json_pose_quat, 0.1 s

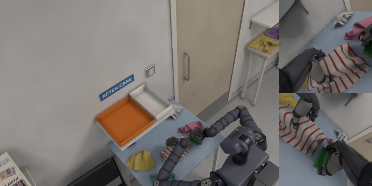R 448 -93 66, 4 1 -100, 99 10 4, 74, tips 15 4 125, 21 92 126, 3 93 126, -13 92 122, -27 86 110. L 515 65 78, 4 -1 -100, -100 9 -4, 69, tips 17 -4 124, 21 -88 125, 4 -88 125, -13 -88 122, -28 -84 109. Base. Camera -274 777 1763, 60 -37 -71, -63 -77 -13
{"right": {"position": [0.448, -0.093, 0.066], "rotation": [0.010, 0.670, 0.742, 0.016], "gripper": 0.074, "thumb": [0.015, 0.004, 0.125], "index": [0.021, 0.092, 0.126], "middle": [0.003, 0.093, 0.126], "ring": [-0.013, 0.092, 0.122], "little": [-0.027, 0.086, 0.110]}, "left": {"position": [0.515, 0.065, 0.078], "rotation": [0.013, -0.676, 0.737, -0.016], "gripper": 0.069, "thumb": [0.017, -0.004, 0.124], "index": [0.021, -0.088, 0.125], "middle": [0.004, -0.088, 0.125], "ring": [-0.013, -0.088, 0.122], "little": [-0.028, -0.084, 0.109]}, "base": [0.000, 0.000, 0.000]}

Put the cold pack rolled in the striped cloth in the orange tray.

{"right": {"position": [0.453, -0.090, 0.096], "rotation": [0.022, 0.670, 0.742, 0.026], "gripper": 0.059, "thumb": [0.015, 0.032, 0.123], "index": [0.020, 0.074, 0.126], "middle": [0.004, 0.085, 0.125], "ring": [-0.012, 0.088, 0.122], "little": [-0.028, 0.090, 0.109]}, "left": {"position": [0.516, 0.081, 0.117], "rotation": [0.024, -0.679, 0.734, -0.026], "gripper": 0.054, "thumb": [0.017, -0.038, 0.120], "index": [0.020, -0.072, 0.124], "middle": [0.004, -0.079, 0.124], "ring": [-0.012, -0.083, 0.122]}}
